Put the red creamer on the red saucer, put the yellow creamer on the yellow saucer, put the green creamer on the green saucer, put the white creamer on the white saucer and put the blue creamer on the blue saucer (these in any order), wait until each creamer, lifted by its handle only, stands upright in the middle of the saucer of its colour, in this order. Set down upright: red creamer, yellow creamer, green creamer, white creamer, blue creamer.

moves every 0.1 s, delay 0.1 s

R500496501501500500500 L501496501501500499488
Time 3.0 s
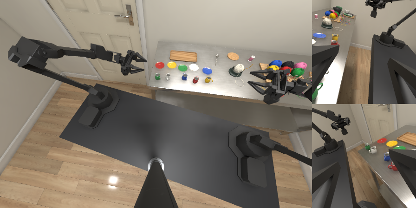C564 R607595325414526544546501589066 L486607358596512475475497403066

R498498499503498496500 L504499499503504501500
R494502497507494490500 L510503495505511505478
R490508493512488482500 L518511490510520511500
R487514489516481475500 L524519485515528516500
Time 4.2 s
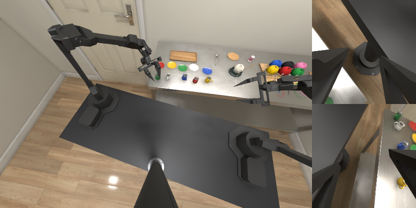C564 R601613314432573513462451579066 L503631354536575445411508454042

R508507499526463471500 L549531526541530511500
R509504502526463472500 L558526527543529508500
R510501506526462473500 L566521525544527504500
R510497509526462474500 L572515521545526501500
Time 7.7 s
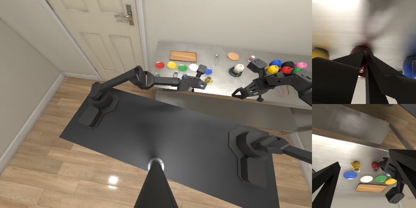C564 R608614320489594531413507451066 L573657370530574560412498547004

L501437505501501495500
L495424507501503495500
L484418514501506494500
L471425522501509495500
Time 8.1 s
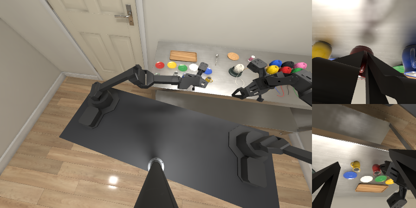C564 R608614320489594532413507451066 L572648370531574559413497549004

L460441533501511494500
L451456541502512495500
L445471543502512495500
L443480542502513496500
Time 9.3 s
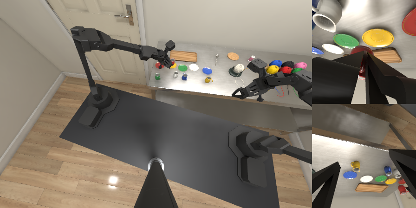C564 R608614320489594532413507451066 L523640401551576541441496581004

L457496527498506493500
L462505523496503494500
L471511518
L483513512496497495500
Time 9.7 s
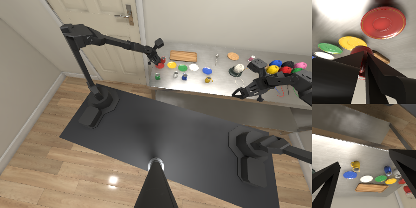C564 R608614320489594532413507451066 L508644409556576533453496588004

L493512506
hold
L500502502
hold
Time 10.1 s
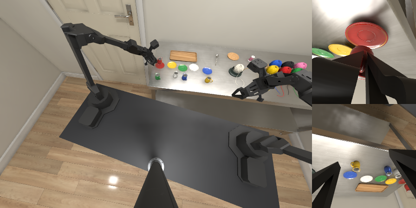C564 R608614320489594532413507451066 L504649411558575531452501588004

hold
L501503503501499499500
L503509504502499498500
L503514505
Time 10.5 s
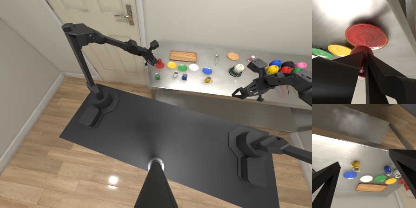C564 R608614320489594532413507451066 L504649411558575531451501587004

L504516504501498497500
L503514503
L502510502499497497500
hold
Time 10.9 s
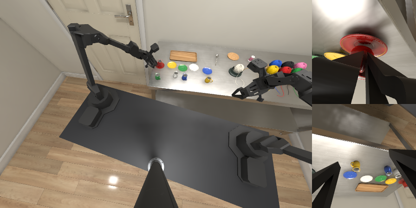C564 R608614320489594532413507451066 L505655412559574532453499588004

hold
L500499501
hold
hold
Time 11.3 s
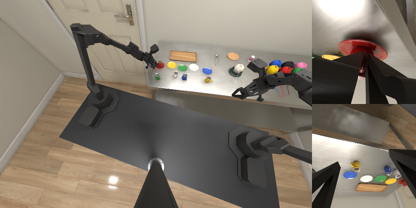C564 R608614320489594532413507451066 L505656412560573533451502587004

L499499501501500500524
hold
hold
hold
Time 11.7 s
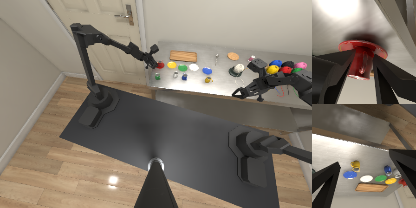C564 R608614320489594532413507451066 L505656412560573533451501587028

R499494503503499500488 L500496501500499499507
R499499507501499500500 L498486499501499498500
R500506512500499501487 L493473495502500498507
R501516520500497502500 L484461487502500499500
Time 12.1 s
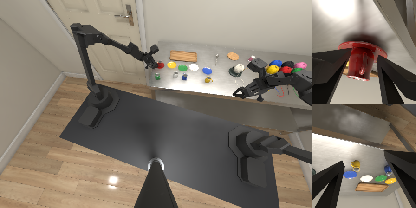C564 R608614320489594532414507450043 L504657412560573532450502587042

R504524526502495504500 L476451479501501501500
R504529531503492505500 L471453471500502505500
R504530534505490507500 L468458466500504509500
R504530538506489508500 L467461461500506512500
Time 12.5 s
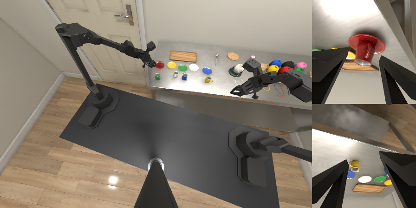C564 R609621327485594531417506444042 L498647406558575531448505585042

R504531541507489509500 L467462457500507513500
R503530544508489510500 L466462455499506513500
R502527548510489511500 L465462455498504512500
R502526550510489511500 L464462455498504512500
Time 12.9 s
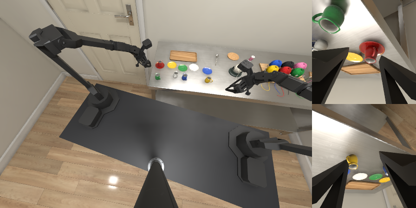C564 R610631339473590534427504432042 L488637393549583526450502587042

R503524552511489511500 L464462456497503512500
R503524550510490510500 L466460457497503511500
R503524546509491510500 L468458459497502509500
R501521540507493509500 L472459463498502507500
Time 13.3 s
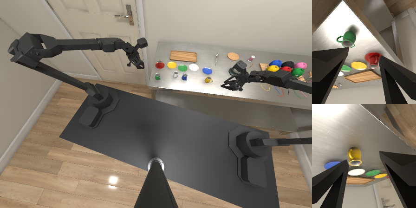C564 R610641353458583537439504421042 L476627378537591520452500588042

R499517534505496507500 L477462468499502504500
R496512527504498505500 L482470474500501502500
R494507520 L487477481
R494502514 L492484488
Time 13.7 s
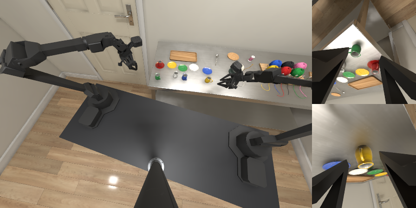C564 R610650363449578537445504417042 L467617366530594516454500589042

hold
hold
hold
R495499511503500500500
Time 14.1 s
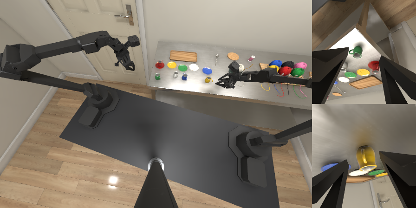C564 R609652365448577537445503417042 L465615364530594516454499589042

R491504515504499500493
R487509518
R485511518504499500492
R486509516
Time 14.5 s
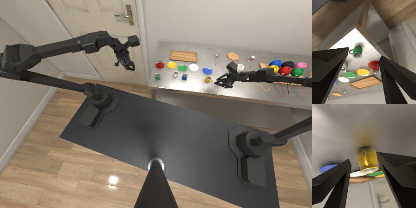C564 R607655368448577538446505416028 L465615364530594516454499589042

R489506513
R493501510
hold
hold
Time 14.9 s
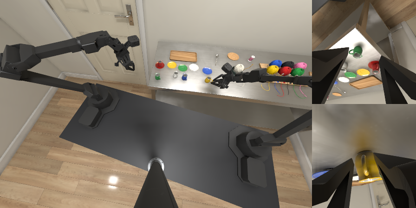C564 R604658370448576538446505416028 L465615364530594516454499589042

hold
R499494506502500500472
hold
hold
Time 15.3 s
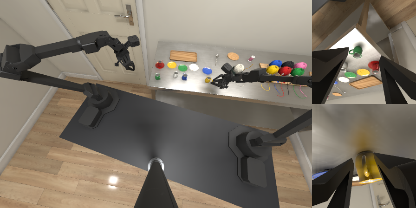C564 R604658370448576539446505416004 L465615364530594516454499589042

hold
R498492506
R498483507503500500500
R495471508504500500500
R485459513505502500500
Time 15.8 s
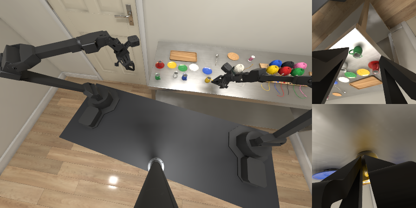C564 R604658370449577538445505416004 L465615364530594516454499589042

R473451520506505500500
R458459527506508500500
R447472531505510499500
R441481534505512499500
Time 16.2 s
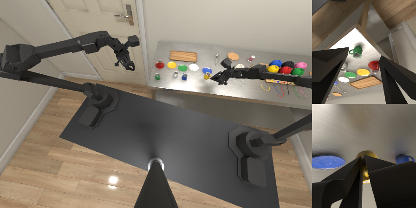C564 R596650374451577542439505421004 L465615364530594516454499589042

R437489536504513499500
R437491538504514499500
R438489540505514499500
R439487541506513498500
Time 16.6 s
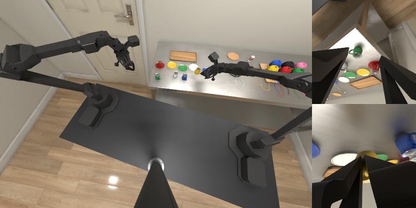C564 R577649384460577550425504433004 L465615364530594516454499589042

R440486541507512497500
R440485540507512497500
R441484539506512497500
R441484538506513497500
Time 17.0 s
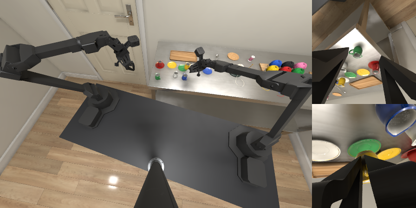C564 R558648396470576557415505448004 L465615364530594516454499589042

R442485537506513498500
R447486533506511498500
R455488527505508499500
R469492519504505500500
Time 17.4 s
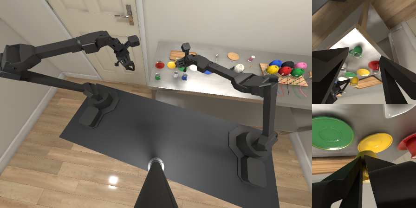C564 R540647406480575563408509461004 L465615364530594516454499589042

R482494512
R492494508
R496490506
hold
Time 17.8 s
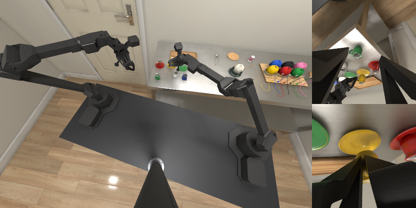C564 R534649409483575564407510464004 L465615364530594516454499589042

hold
R500495505502500501500
R503504506
R505510507501501501500
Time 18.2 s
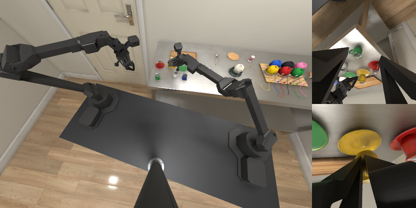C564 R534651409483575564407510464004 L465615364530594516454499589042

R507511508
R507509507
R504504506
hold
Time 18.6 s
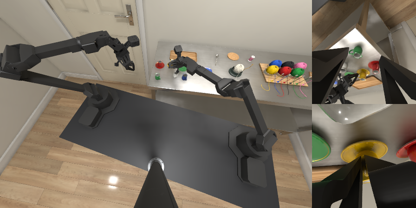C564 R536656410484575564407510464004 L465615364530594516454499589042

R500495503
hold
hold
R501495502502500501524
hold
